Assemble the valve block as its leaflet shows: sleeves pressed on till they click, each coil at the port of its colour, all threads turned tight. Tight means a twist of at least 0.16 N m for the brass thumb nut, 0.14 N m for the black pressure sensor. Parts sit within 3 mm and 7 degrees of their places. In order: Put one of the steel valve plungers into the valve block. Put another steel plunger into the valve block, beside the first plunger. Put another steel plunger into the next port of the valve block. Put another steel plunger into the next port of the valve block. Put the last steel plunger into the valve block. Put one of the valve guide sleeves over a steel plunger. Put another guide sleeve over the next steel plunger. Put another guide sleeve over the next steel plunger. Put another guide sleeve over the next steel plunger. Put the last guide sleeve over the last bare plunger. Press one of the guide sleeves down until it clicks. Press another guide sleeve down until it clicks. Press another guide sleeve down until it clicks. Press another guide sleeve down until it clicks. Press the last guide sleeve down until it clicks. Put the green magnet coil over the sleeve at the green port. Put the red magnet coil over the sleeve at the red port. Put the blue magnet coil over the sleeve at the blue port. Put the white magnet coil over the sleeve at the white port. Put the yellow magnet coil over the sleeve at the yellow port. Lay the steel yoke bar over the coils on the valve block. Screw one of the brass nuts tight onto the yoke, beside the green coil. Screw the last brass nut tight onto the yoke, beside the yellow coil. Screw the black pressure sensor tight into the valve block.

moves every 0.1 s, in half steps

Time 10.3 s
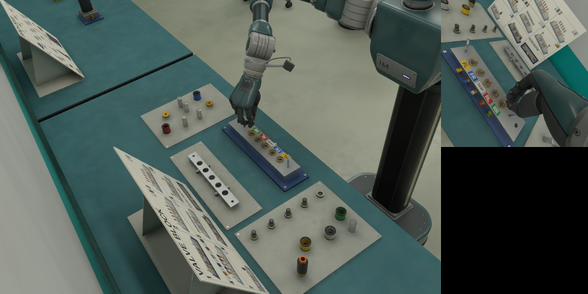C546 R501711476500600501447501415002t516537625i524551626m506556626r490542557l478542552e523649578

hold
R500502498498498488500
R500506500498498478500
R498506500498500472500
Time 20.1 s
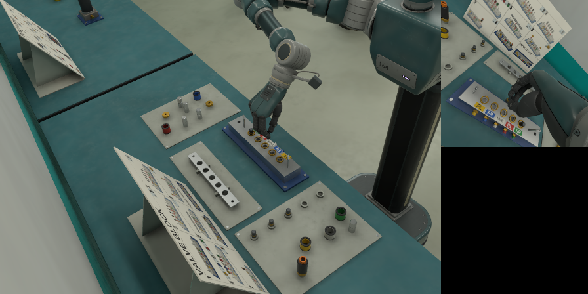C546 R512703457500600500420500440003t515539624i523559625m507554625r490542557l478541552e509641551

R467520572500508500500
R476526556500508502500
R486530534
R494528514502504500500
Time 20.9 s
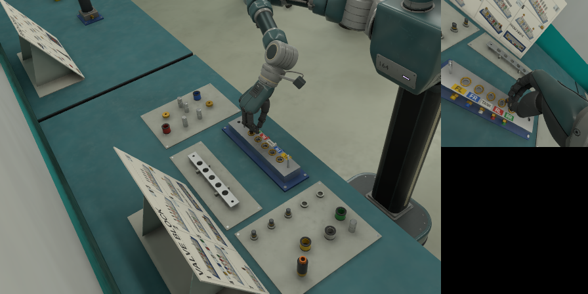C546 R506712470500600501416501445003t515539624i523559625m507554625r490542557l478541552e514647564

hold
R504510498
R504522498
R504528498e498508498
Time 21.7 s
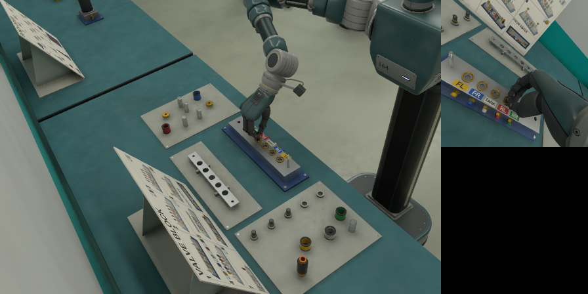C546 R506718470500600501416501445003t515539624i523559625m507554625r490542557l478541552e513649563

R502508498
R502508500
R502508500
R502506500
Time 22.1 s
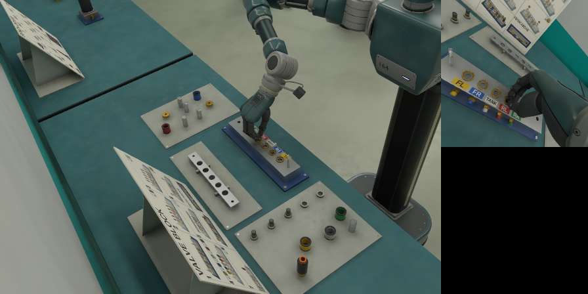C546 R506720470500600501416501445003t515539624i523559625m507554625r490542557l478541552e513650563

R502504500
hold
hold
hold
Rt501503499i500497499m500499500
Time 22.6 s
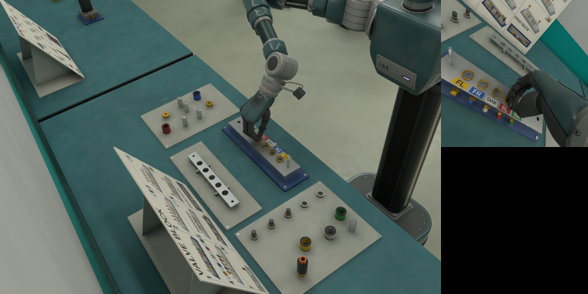C546 R506721470500600501416501445003t515539624i523559625m507554625r490542557l478541552e513650563

R504498500t499500500i500499500m500499500
Rt500499500i500501500m500501500
R502496498t500499500i499502500m500502500
R502484498t500498500i500503500m500503500
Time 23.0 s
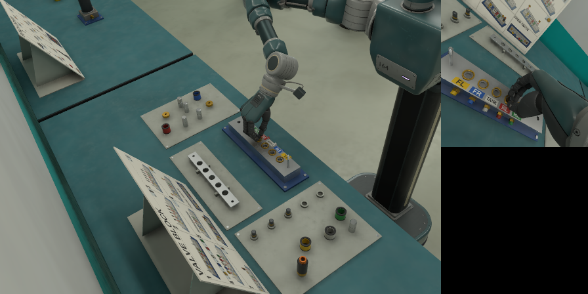C546 R506721470500600501416501445006t515537624i524561625m507555625r490542557l478541552e513650563

R504470494t500497500i500503500m500504500
R510462472500496500500t500491500i500508500m500511500r500499502l501499502
R517462442500494500500t500488500i500511500m500514500r500499504l501499504
R521472416500492500500t500490500i500508500l500499503
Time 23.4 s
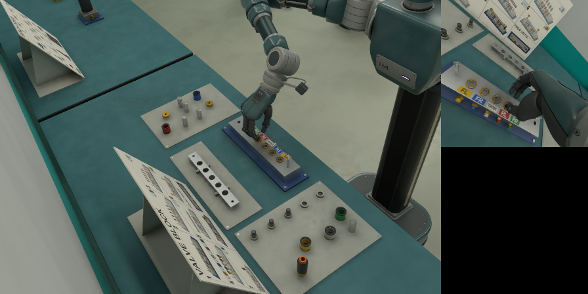C546 R507714464500600500417501444023t515529624i524569625m507566625r490541559l479540554e511647558

R525482402500490502500t500494500i500502500e465480402
R527492400500488500500r500500502l500500502e471484398
R527494398498488500500e479490398
R529498398498490500500i500499500r500500502
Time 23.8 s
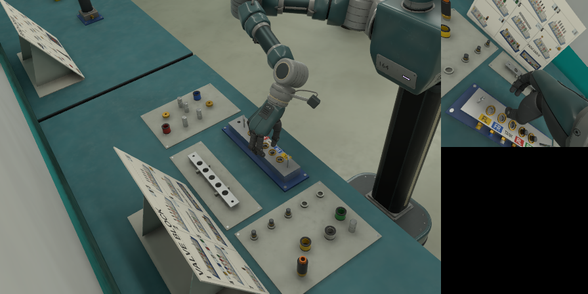C546 R512712444500600501422501437033t515523624i524571625m507571625r490541562l478540557e504644536

R529500398500490500500r500500502l501500502
R527502398500490500500r500500502
R527504400498488500500r500500502
R527510402498488502500l500500501
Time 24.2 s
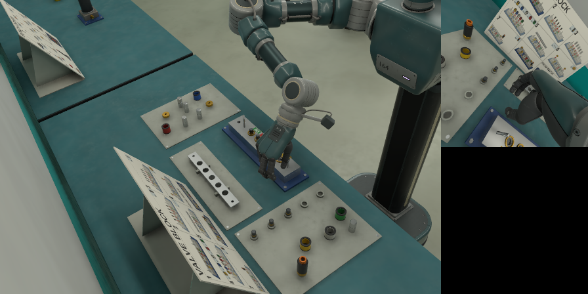C546 R517712422500600501427501432033t515523624i524571625m507571625r490541565l479539559e504644514

R525516406498490502500r500499501
R523528418500492500500
R517538438500492500500
R510540466498494500500
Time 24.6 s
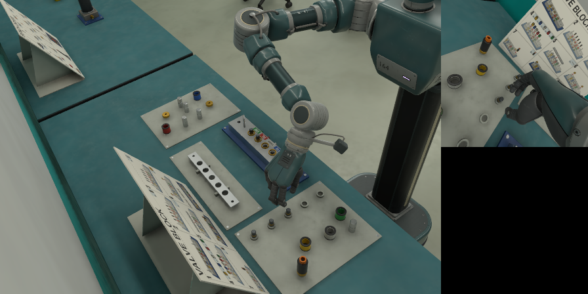C546 R521718405500600501432501427033t515523624i524571625m507571625r490540566l479539560e507649498

R504532486498496500500
R502522496
R502512498
hold
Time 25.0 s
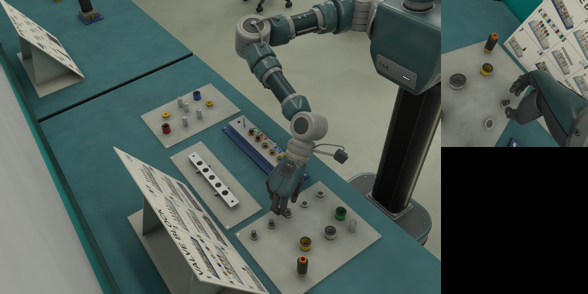C546 R521723403500600501433501425033t515523624i524571625m507571625r490540566l479539560e507652496

hold
hold
R504510502t500505500i500496500m500495500
R504518504
R504522502i500496500m500495500
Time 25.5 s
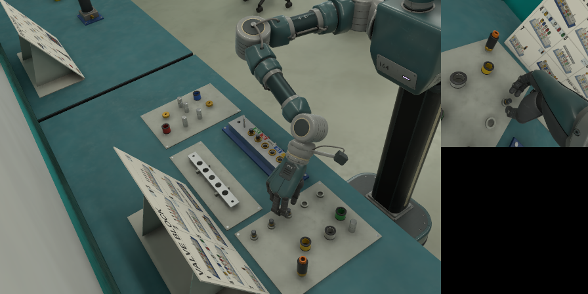C546 R522725404500600500433501426026t515527624i524568625m507567625r490540566l479539560e507653496

R502516500t500504500i500496500m500495500
R504512500t500504500i500496500m500495500
Rt500504500i500496500m500495500
Rt500504500i500496500m500495500
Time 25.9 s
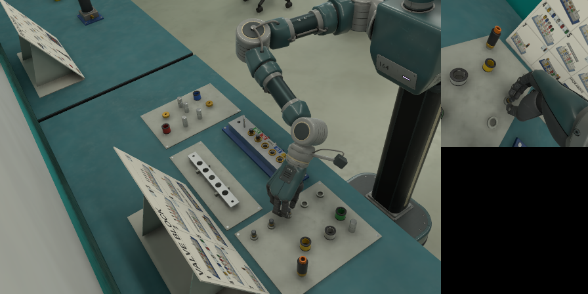C546 R522728404500600500433501426016t515531624i524563625m507561625r490540566l479539560e507655496

R502500500t500504500i500496500m500495500
Rt500504500i500495500m500495500
Rt500504500i500495500m500495500
Rt500504500i500495500m500495500
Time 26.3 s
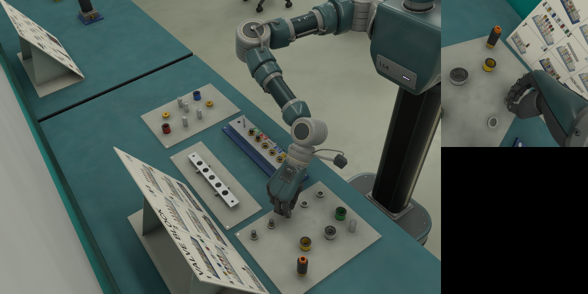C546 R522728404500600500433501426006t515535625i524558626m507555625r490540566l479539560e507655496

Rt500502499i500499499m500499499
Rt501506498i499498499m499499499r500500499l500500499
R502498500t501508497m499498498r500500497l501500497
R502490500i499496499
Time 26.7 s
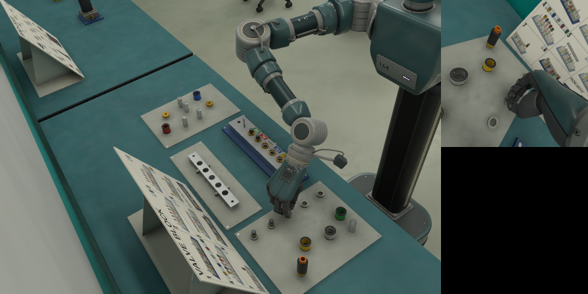C546 R522728404500600500433501426004t515537624i524558626m506554625r490540565l479539558e507655496

R502480500m500497499r500500497l501500497
R504470500t500505499i499494498r500500497
R502466500r500500497l500500498
R502470498r500500497l500500498
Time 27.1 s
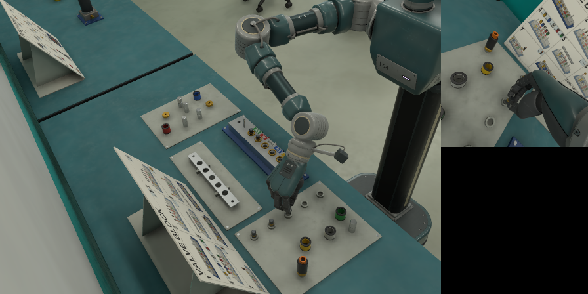C546 R522722404500600500433500426003t515537624i524557625m506553625r490540561l479539555e507652497

R502480498
R504488500m500499499r500501498l500501498
R502492500
hold
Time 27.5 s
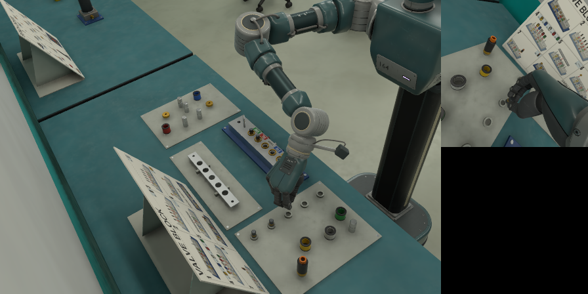C546 R522720404500600500433500426003t515537624i524557625m506553625r491541558l479540553e507650497

Rt501506498r499501499l500501499
hold
hold
R500492514500502502500
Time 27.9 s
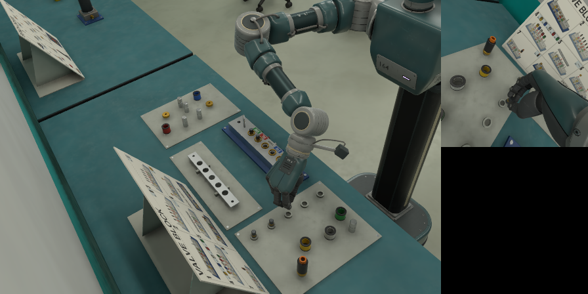C546 R522719404500600500433500426003t515537624i524557625m506553625r490541557l478541552e507650497

R498482530500504502500
R492478556500508500500
R487480578500510500500e485480570
R483482596500512500500e487482584
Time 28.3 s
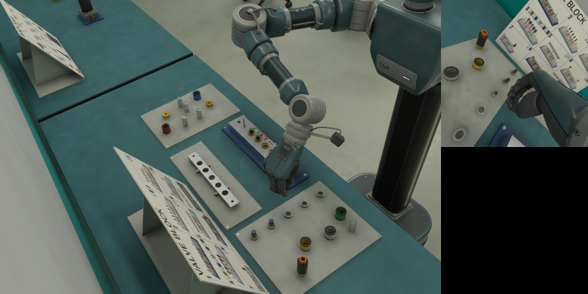C546 R520716415500600500430500429003t515537624i524557625m506553625r490541557l478541552e505647507

R481482604500514500500e491484594
R481486606502514500500
R481486606502514500500
R481486606502514500500
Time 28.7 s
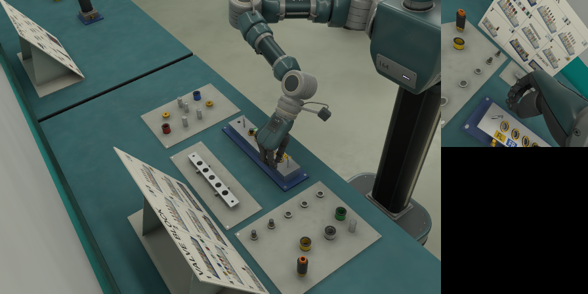C546 R515713437500600500423500436003t515537624i524557625m506553625r490541557l478541552e503644528

R481486606502512500500
R483488596502512500500
R487490582500510500500
R491496558500508500500
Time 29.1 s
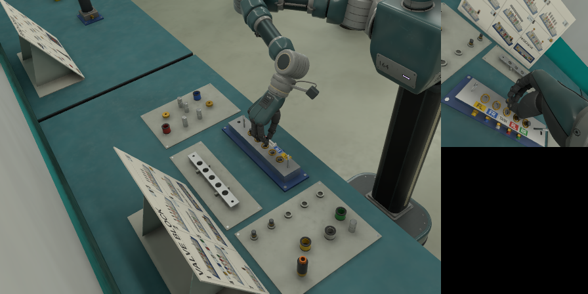C546 R511710457500600500418500443003t515537624i524557625m506553625r490541557l478541552e508645549

R496504536
R498508516502502500500
R500506504
hold
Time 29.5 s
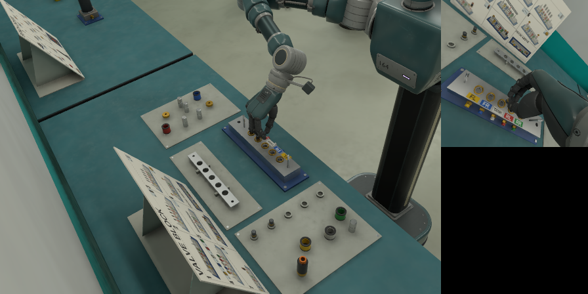C546 R510711462500600500416500445003t515537624i524557625m506553625r490541557l478541552e509646555

R504500498
hold
hold
R504512500
R504526500
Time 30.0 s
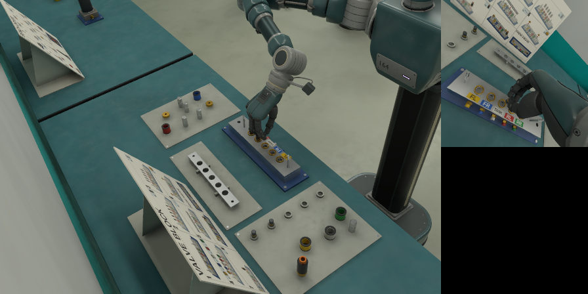C546 R510712462500600500416500445003t515537624i524557625m506553625r490541557l478541552e509646554

R504530498t502505498i499494498m500499500r500501500
R504526498e498506494
R504520500
R502512500
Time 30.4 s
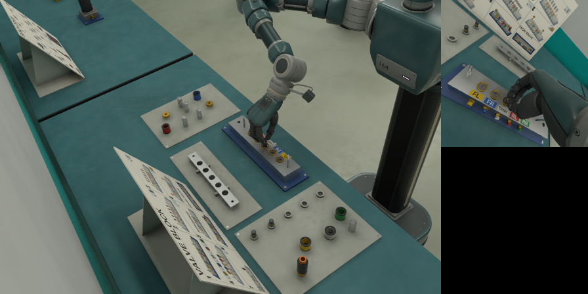C546 R511718462500600500416500445003t515537624i524557625m506553625r490542557l478541552e509648553

R502508500
R502508500
R502508500
R502508500
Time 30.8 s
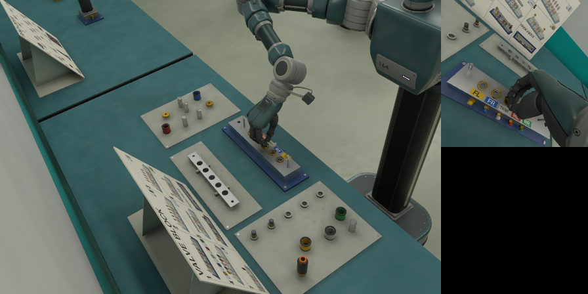C546 R511720462500600500416500445003t515537624i524557625m506553625r490542557l478541552e508649553

R502506500
R502504500
hold
hold
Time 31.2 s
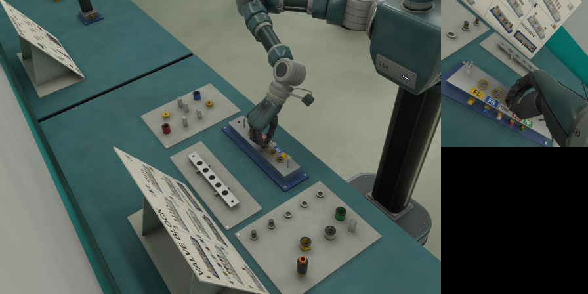C546 R511721462500600500416500445003t515537624i524557625m506553625r490542557l478541552e508650553

hold
Rt501503499i499497499
Rt499500500i500499500m500499500
Rt500499500i500501500m500501500
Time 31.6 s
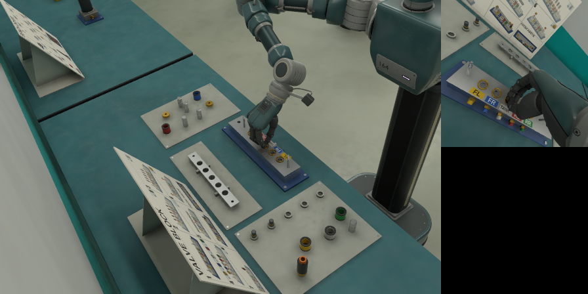C546 R511721462500600500416500445004t515536624i524557626m506553625r490542557l478541552e508650553

R502496498t500499500i500502500m500502500
R502484498t500498500i500503500m500503500
R502474490t500497500i500503500m500504500
R502480458500496500500t500491500i500508500m500512500r500499502l500499502
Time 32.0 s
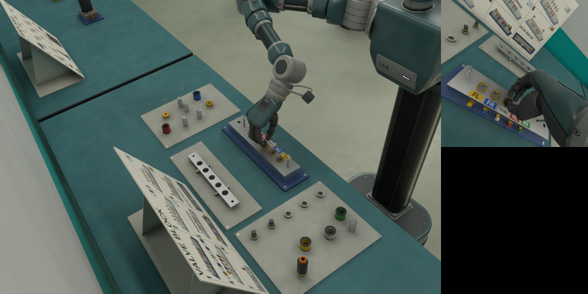C546 R510718461500600500416500445011t514533624i524561626m506557625r490542557l478541552e508649553

R503494424500492500500t501489501i500511500m500514501r500499504l500500503
R503502400500490500500l500499504
R503502394500488500500t500496500m500505500
R501500392500488500500r500500502e487494402
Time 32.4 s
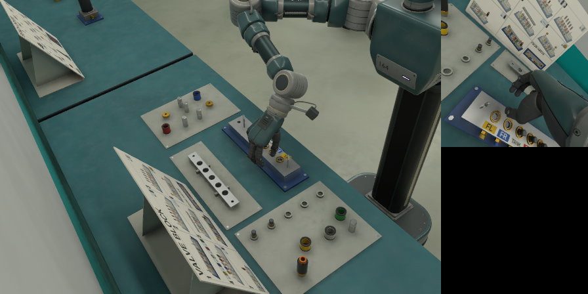C546 R510718440501600501421501439032t515523624i524571626m506570625r490541561l478540556e504648534

R501500392500488500500r500500502l500500502
R501500392498488502500r500500502
R503500392498488502500r500500502
R503502394498488500500r500500502l501500501
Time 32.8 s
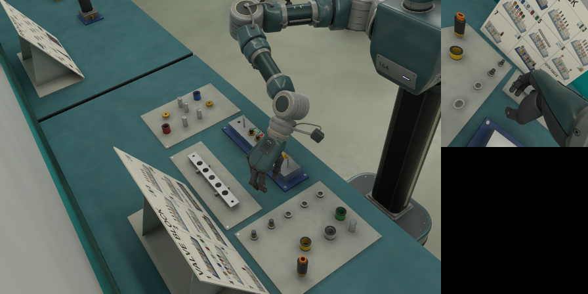C546 R510718418500600501427501432032t515523624i524571626m506570625r490541564l478540558e504648514

R501504394500488500500
R501508404500488500500r500499501
R501510418498490502500r500499501l500499501
R500514444498494502500
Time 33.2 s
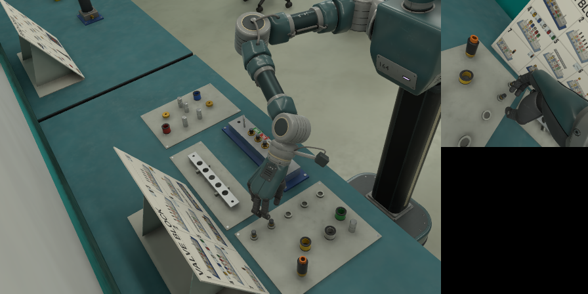C546 R510720399500600501432501426032t515523624i524571626m506571625r490540566l478539559e507650497

R502518468498496500500
R502516486
R502510496
R502504500
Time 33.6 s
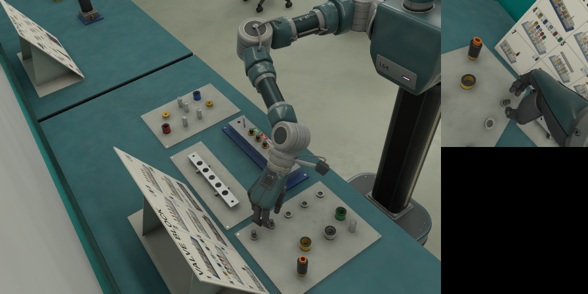C546 R510723396500600500433501426032t515523624i524571626m506571625r490540566l478539559e508652493

hold
hold
hold
R502508500t500504500i499494500m500495500
R502518500
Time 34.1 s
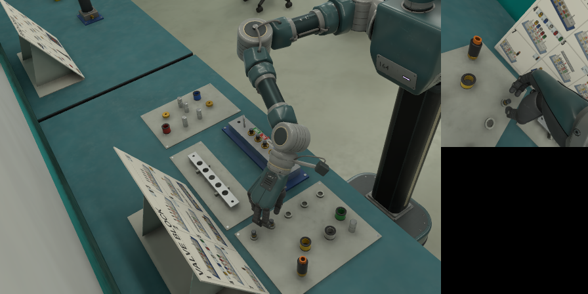C546 R510724396500600500433500426028t515525624i524568626m506568625r490540566l478539559e508653493

R504522502t500504500i500494500m500495500
R504516500t500504500i500494500m500495500
R504510500i500494500m500495500
R502506500t500503500i500494500m500495500
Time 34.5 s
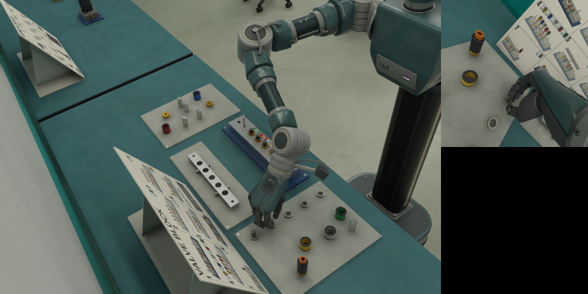C546 R510727396500600500433500426016t515530624i524560626m506562625r490540566l478539559e508655493

Rt500504500i500494500m500495500
Ri500494500m500495500
Rt500504500i500493499m500495500
Rt500504500m500495500
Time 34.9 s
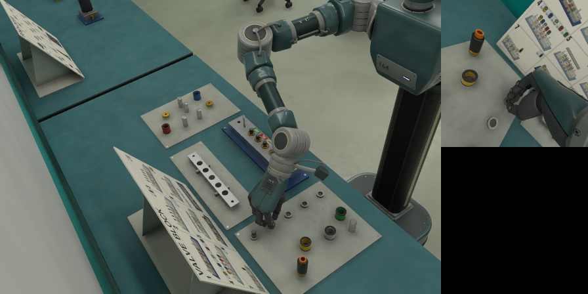C546 R510728396500600500433500426006t515533624i524553626m506556626r490540566l478539559e508655493

Rt500499500m500495500
Rt500503499m500499499
Rt501508498i499497499m500498498r500501498l501500498
R502498500t500507498i499499499m500500498r500500497
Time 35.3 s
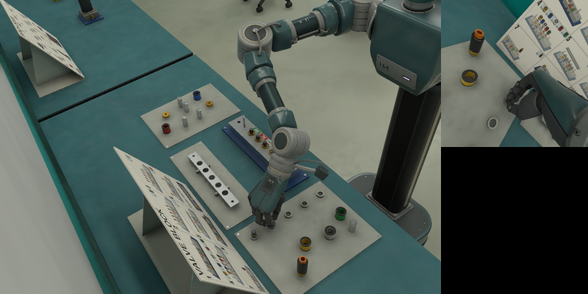C546 R510728396500600500433500426004t515534624i524552625m506555625r490541565l479539558e508655493

R502490500i499498500m500498499r500500497l501500497
R502480500i499497499m500497499r500500497
R504470500t500504499i499496499m500496499l500501498
R504466500r500501498l500501498
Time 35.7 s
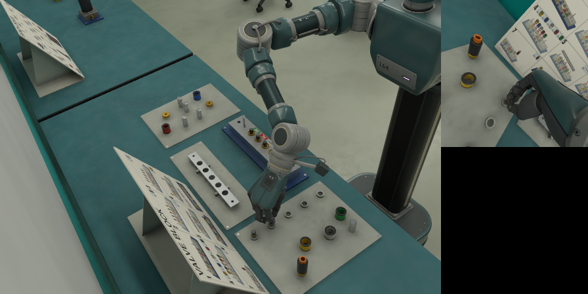C546 R510723396500600500433500426004t515534624i524552626m506555626r490540561l479540555e508653493

R504470498r500501498
R502478498t501505499
R502488500t501506499
R502494500r500501499l500501499
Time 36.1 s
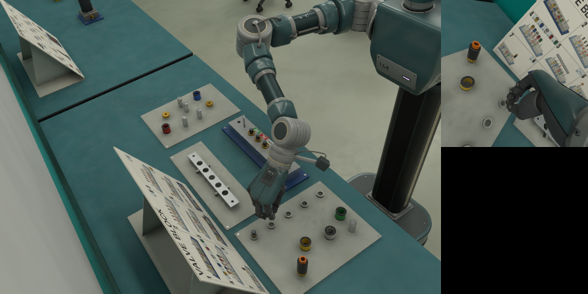C546 R510720396500600500433500426004t515534624i524552626m506555626r490541560l479540554e508651494

hold
Rt500506498
Rr500500499
hold
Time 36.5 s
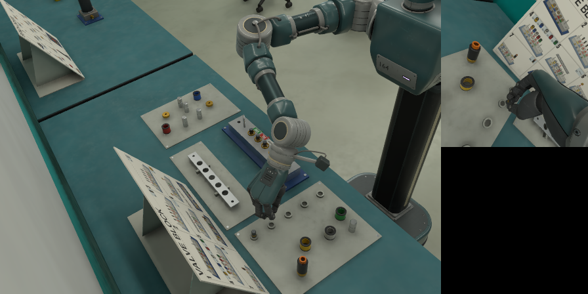C546 R510720396500600500433500426004t515535624i524552626m506555626r490542559l478541553e508651494

R504498502m500496498l500500499
R504490514500502502500
R504482530500504502500r499501499
R506478554500508500500t500507498
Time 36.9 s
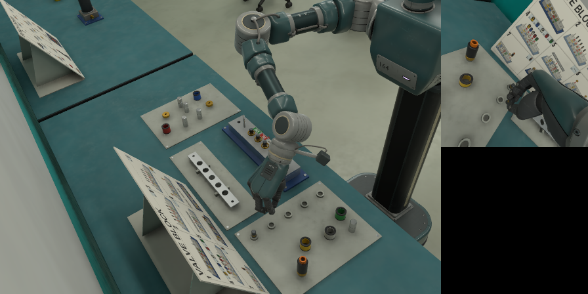C546 R510717400500600500432500427004t515534624i524552626m507555625r490542558l478541552e507649496

R509480578500510500500
R511482596500512500500
R513482604502512500500
R513484606502514500500e491480586
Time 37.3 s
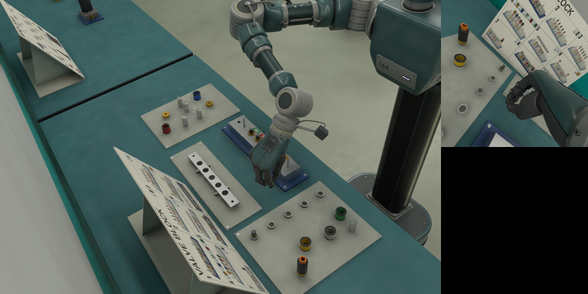C546 R512713421500600500426500433004t515535624i524552626m507555625r489543558l478541552e504646512

R513486606502514500500
R513486606502514500500
R513488604502514500500
R511488594502512500500
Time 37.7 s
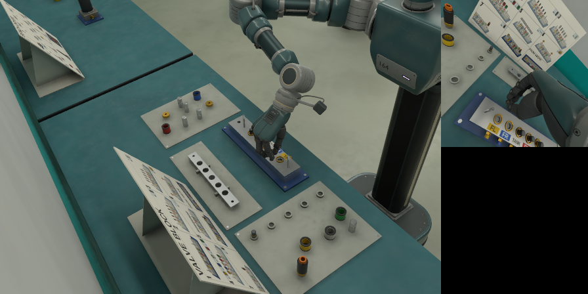C546 R514711442500600499419499441004t515535624i524552626m507555625r489543558l478541552e504644530

R509490582502510500500
R507496558502508500500
R506504534
R504508514
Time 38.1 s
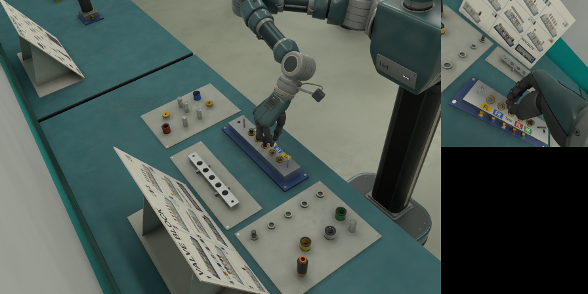C546 R515710453500600500417500445004t515535624i524552626m507555625r489543558l478541552e506644542

R502508504
hold
hold
R504500500500502500500
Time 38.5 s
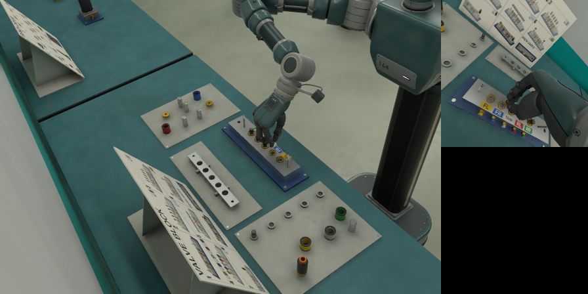C546 R515711454500600500417500445004t515535624i524552626m507555625r489543558l478541552e506645543

hold
R504498498500500500500
R502500498
R504512500
R506524502
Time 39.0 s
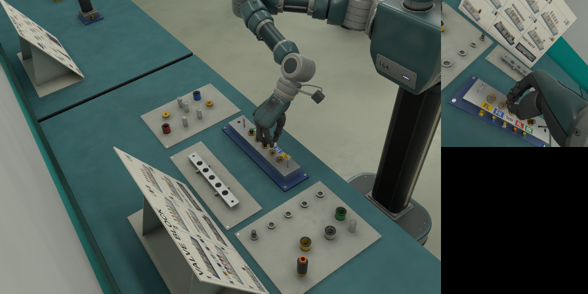C546 R515712454500600500416500445004t515535624i524552626m507555625r489543558l478541552e506645542

R506528502
R504524500
R502518500
R502514500
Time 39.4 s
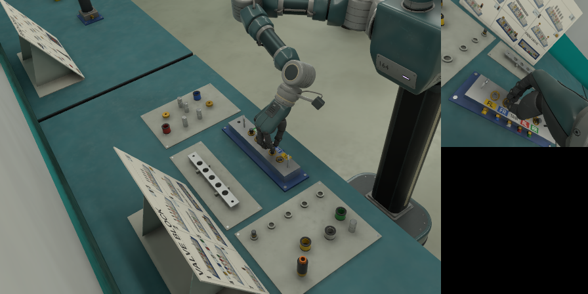C546 R516718454500600500416500445004t515535624i524552626m507555625r489543558l478541552e505648542

R502510500
R502508500
R502508498
R502508498
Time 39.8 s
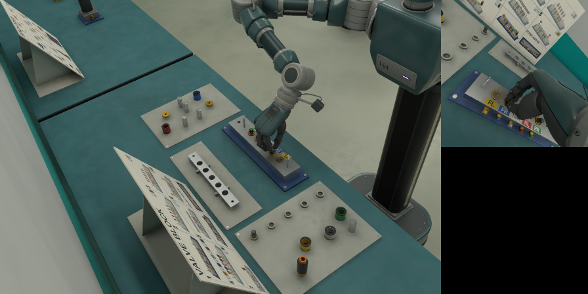C546 R515720454500600500416500445004t515535624i524552626m507555625r489543558l478541552e505649541

R502506498
Re500498502
R502500500
hold
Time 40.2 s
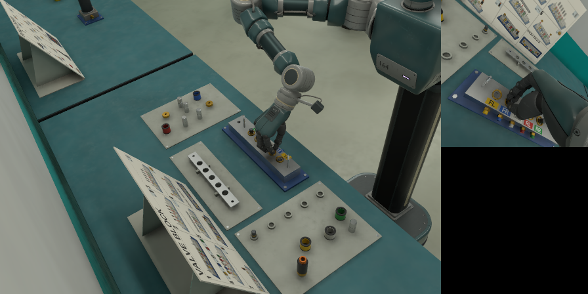C546 R515721454500600500416500445004t515535624i524552626m507555625r489543558l478541552e505649541

hold
Rt500503499i500499499m500498499
Rt500501500i500499500m500499500
R502498498t500499500i500501500m500501500
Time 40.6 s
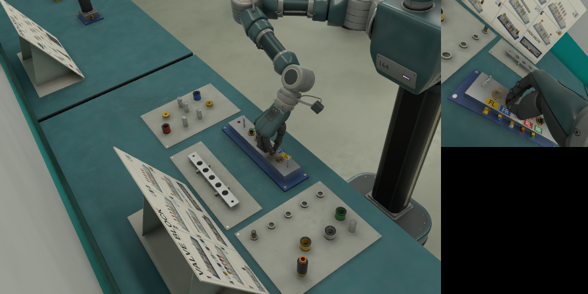C546 R515721454500600500416500445005t515534624i524552626m507555626r489543558l478541552e505650541

R502496498t500498500i500502500m500502500
R502482496t500498500i500503500m500503500
R500470490t500497500i500503500m500503500
R492472460500498500500t500492500i500512500m500509500r500499503l500499502
